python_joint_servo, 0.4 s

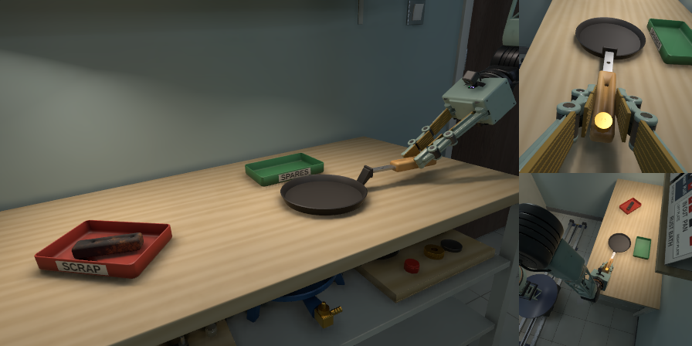R joints -1 61 112 94 53 9, 759 287 863, 11 80 -59, 99 -14 0, 31. Torso joints 222. Camera 241 926 1115, 87 -35 -34, -40 -91 -8
arm.servo_j([-0.024, 1.068, 1.951, 1.637, 0.927, 0.157])
arm.gripper.move(0.031)
torso.move(0.222)

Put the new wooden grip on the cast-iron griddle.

arm.servo_j([-0.034, 1.068, 1.949, 1.649, 0.926, 0.157])
arm.gripper.move(0.020)
